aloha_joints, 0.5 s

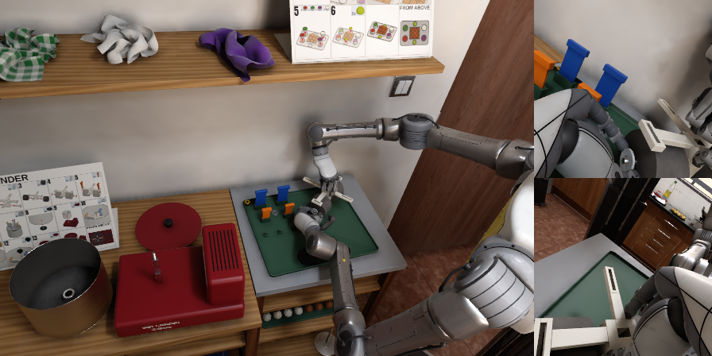R joints 72 26 -73 50 113 -99 -116, 654 -142 910, -4 -5 -100, -90 44 1, 18, tips 15 28 133, 17 77 135, 7 48 68, -11 46 60. L joints 19 18 -47 89 3 -22 98, 639 -46 867, 15 -89 -44, -98 -17 2, 14, tips 15 -29 134, 16 -71 135, 7 -48 68, -11 -47 60. Torso joints 810. Base. Camera 176 842 1915, 46 -58 -67, -74 -67 7
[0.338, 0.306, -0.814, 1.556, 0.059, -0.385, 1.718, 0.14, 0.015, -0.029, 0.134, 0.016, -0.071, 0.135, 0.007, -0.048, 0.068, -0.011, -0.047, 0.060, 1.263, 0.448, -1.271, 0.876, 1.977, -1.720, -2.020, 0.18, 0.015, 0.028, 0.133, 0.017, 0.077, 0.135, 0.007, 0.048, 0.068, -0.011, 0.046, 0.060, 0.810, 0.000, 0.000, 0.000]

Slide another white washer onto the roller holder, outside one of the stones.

[0.338, 0.302, -0.813, 1.554, 0.056, -0.385, 1.718, 0.21, 0.014, -0.023, 0.134, 0.016, -0.076, 0.135, 0.007, -0.048, 0.068, -0.011, -0.046, 0.060, 1.264, 0.450, -1.270, 0.879, 1.977, -1.719, -2.017, 0.03, 0.018, 0.068, 0.115, 0.023, 0.034, 0.116, 0.007, 0.049, 0.068, -0.011, 0.046, 0.061, 0.810, 0.000, 0.000, 0.000]
